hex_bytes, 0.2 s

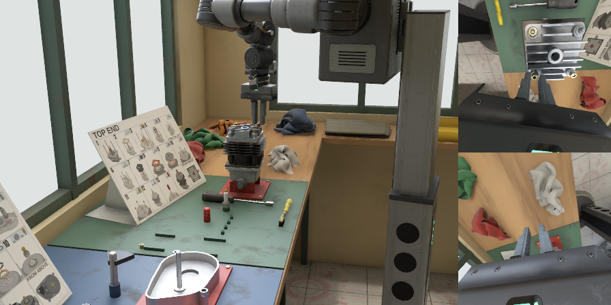R 116 352 1998, 0 100 0, 93 0 -36, 18. L 93 395 1729, -1 100 0, -88 -1 48, 16. Base. Camera 1435, 0 28 96, 100 1 0

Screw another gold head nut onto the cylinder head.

800800800800800800D718027FC7FF806809615DA4800800800
